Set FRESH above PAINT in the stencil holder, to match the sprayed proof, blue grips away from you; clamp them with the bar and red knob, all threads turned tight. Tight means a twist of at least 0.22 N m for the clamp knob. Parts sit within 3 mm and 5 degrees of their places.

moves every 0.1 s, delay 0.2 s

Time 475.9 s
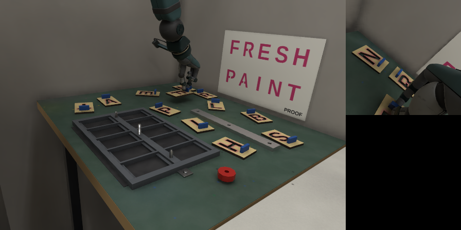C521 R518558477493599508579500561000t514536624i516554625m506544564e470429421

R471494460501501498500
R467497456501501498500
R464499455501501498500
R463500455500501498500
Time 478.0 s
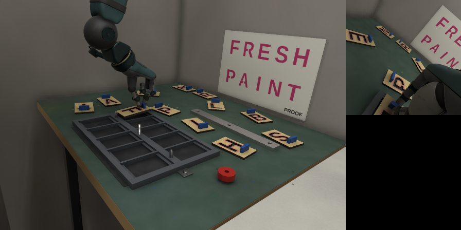C521 R482559428502599511581492558000t515537624i516554625m506545563e474423416

R499505499
R499503499
R500503500
R501505501
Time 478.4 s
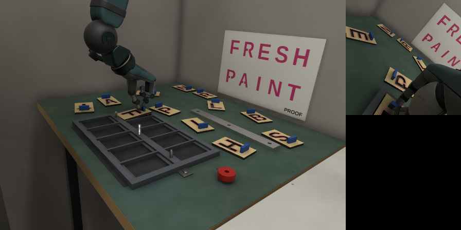C521 R481561428502599511581492558000t515537624i516554625m506545563e474425416

R501505500
R501503500
hold
Rt502506498i501494498
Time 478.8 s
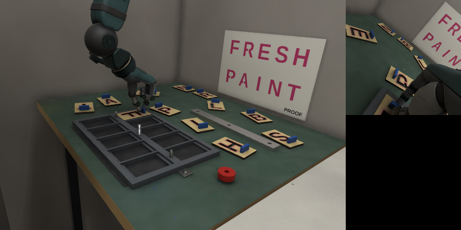C521 R482562428502599511581492558000t515537624i516554625m506545563e474427416

Rt500502499i500498499
Rt500499500i500501500
Rt500497500i500503500
Rt500496500i499504500
hold
Rt500499500i499504500m500499503
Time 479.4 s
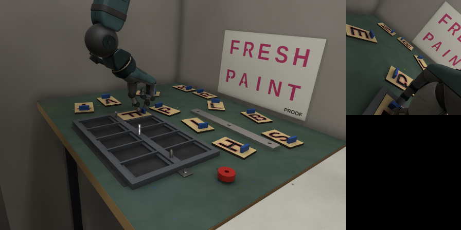C521 R482563428502599511581492558001t515534624i516556625m506545563e475427416

hold
Rm500499507
Ri500501500m500500505
Rm500500504
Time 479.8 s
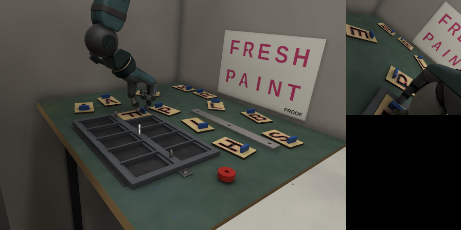C521 R482563428502599511581492558004t515533624i516560625m507544566e475427416

Rt500500501m500500502
Rm500500502
Rm500500502
R500497500m500500502
R500493500
R500490500m500500501
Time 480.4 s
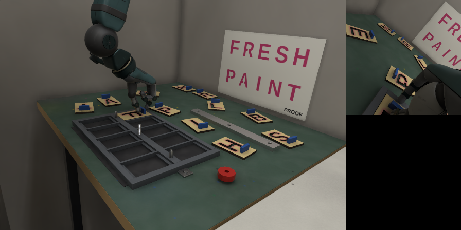C521 R482563428502599511581492558005t515533625i516561625m507544572e475427416

R500488500t500494500i499506500
R502490505
R505493512501500501500i500505500
R509496525503501503500i500502500
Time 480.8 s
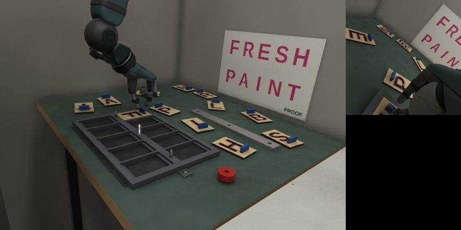C521 R482559428502599511581492558006t515531625i515562625m507544574e474423416

R512498536505502504500
R514500546506503505500
R515501553506503506500
R513502556506503506500
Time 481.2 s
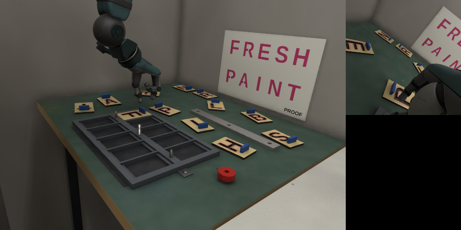C521 R485557438499599515582493556013t515527625i515567625m507544574e472420418

R511502556507503506500
R508502556506503506500
R506502555506502506500
R503502551505502505500
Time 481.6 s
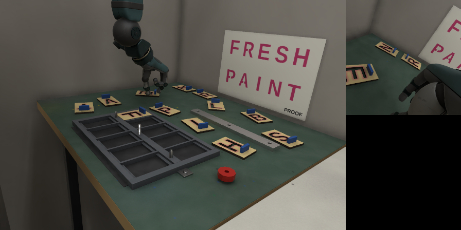C521 R489558460491597523585496552013t515527625i515567625m507544574e466421424

R502502544505502504500
R501501533504502503500
R500500521502501502500
R499500510
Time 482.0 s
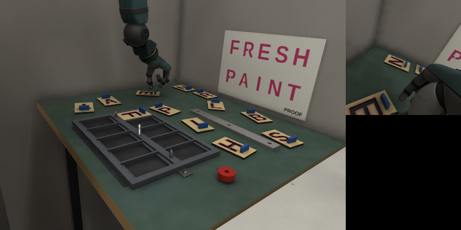C521 R490559482484594530587499549013t515527625i515567625m507544574e460426429

hold
hold
hold
R500503500
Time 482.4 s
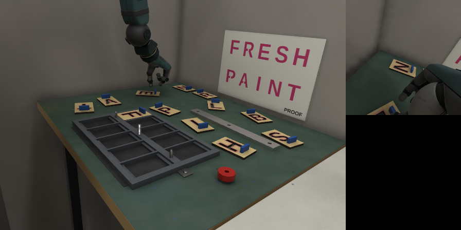C521 R489559488482593532587500549013t515527625i515567625m507544574e459428430

R500506500
R500510500
R500513500
R500512499
R500508500
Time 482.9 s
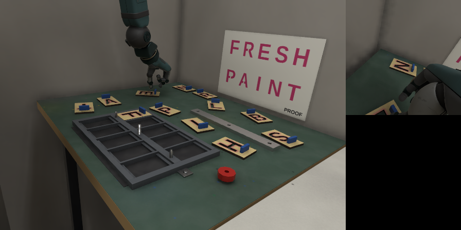C521 R489561488482593532587500549013t515527625i515567625m507544574e459430430

R500504500
hold
hold
Rt500507500i500496500
